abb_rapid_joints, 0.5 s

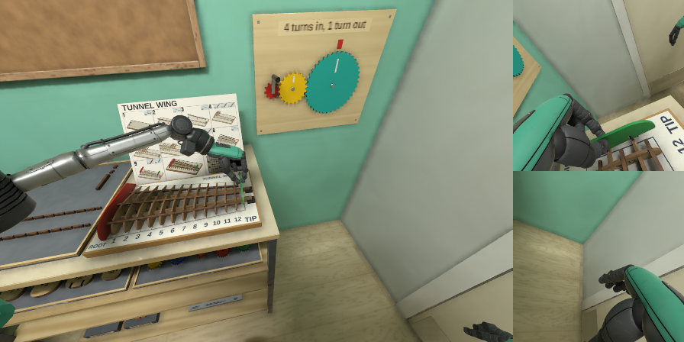R joints 87 110 -129 121 -164 17 -118, 301 -432 711, 0 0 -100, 100 0 0, 96, tips 15 -12 123, 21 106 124, 4 106 125, -13 107 122, -28 104 102. L joints 86 65 -80 97 118 -55 -35, 522 194 934, -8 -21 -97, -53 84 -14, 0, tips 15 -40 124, 16 -55 125, 7 -45 65, -10 -42 57, -22 -41 52. Torso joints 225. Base. Head 15 30. Camera 152 24 1287, 75 23 -62, 26 -96 -4
T_ROB_R: MoveAbsJ [87.3,110.4,-128.8,121.3,-163.9,17.0,-118.1], vmax, fine, tool0;
T_ROB_R: g_MoveTo 96.0;
T_ROB_R: Set_thumb [15.0,-12.1,123.0];
T_ROB_R: Set_index [21.1,105.7,124.2];
T_ROB_R: Set_middle [4.0,106.3,125.3];
T_ROB_R: Set_ring [-12.5,106.7,121.6];
T_ROB_R: Set_little [-28.1,104.4,102.2];
T_ROB_L: MoveAbsJ [85.8,65.2,-79.9,96.8,117.6,-54.9,-34.8], vmax, fine, tool0;
T_ROB_L: g_MoveTo 0.0;
T_ROB_L: Set_thumb [14.9,-40.3,123.7];
T_ROB_L: Set_index [16.4,-55.2,125.1];
T_ROB_L: Set_middle [6.8,-44.7,64.5];
T_ROB_L: Set_ring [-9.9,-42.5,57.2];
T_ROB_L: Set_little [-21.6,-40.7,52.1];
Set_torso [225.0];
Set_base [0.0,0.0,0.0];
Set_head [15.5,30.4];

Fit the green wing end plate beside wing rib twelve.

T_ROB_R: Set_thumb [14.9,-12.0,123.1];
T_ROB_R: Set_index [21.1,105.6,124.3];
T_ROB_R: Set_ring [-12.6,106.7,121.6];
T_ROB_L: MoveAbsJ [84.8,66.8,-80.4,100.2,113.9,-51.1,-35.1], vmax, fine, tool0;
T_ROB_L: Set_thumb [16.1,-45.9,122.2];
T_ROB_L: Set_index [17.3,-49.4,123.2];
T_ROB_L: Set_middle [6.7,-44.8,65.0];
T_ROB_L: Set_ring [-10.0,-42.7,57.0];
T_ROB_L: Set_little [-21.2,-40.6,52.6];
